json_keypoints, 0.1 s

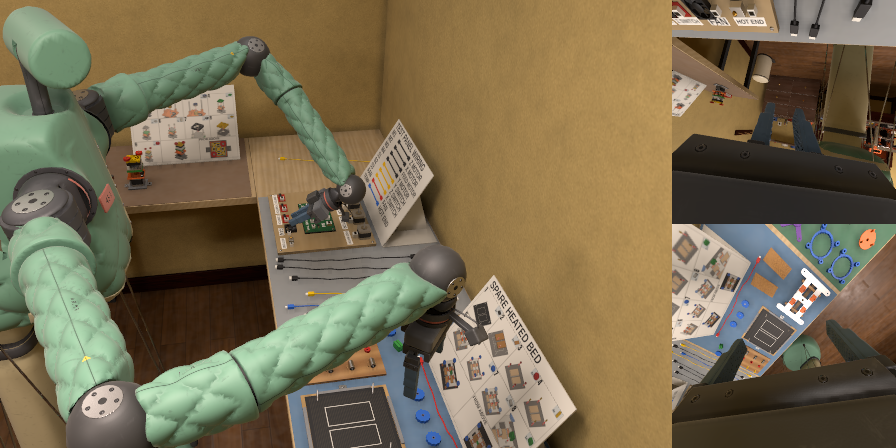R 729 -596 433, 0 0 -100, -65 -76 0, 110. L 619 281 174, -78 26 -58, -31 -95 0, 26. Base. Camera 423 -1307 1246, 17 81 -56, 98 -19 2
{"right": {"points": [729.1, -596.1, 553.3, 771.0, -546.3, 433.3, 687.1, -645.6, 433.2]}, "left": {"points": [711.9, 250.2, 242.9, 611.6, 259.3, 173.9, 625.9, 302.8, 173.9]}, "base": [0.0, 0.0, 0.000]}

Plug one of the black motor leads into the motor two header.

{"right": {"points": [728.7, -596.2, 553.5, 770.5, -546.4, 433.5, 686.6, -645.7, 433.4]}, "left": {"points": [712.0, 249.7, 211.1, 612.1, 260.3, 142.0, 625.5, 300.9, 142.1]}}
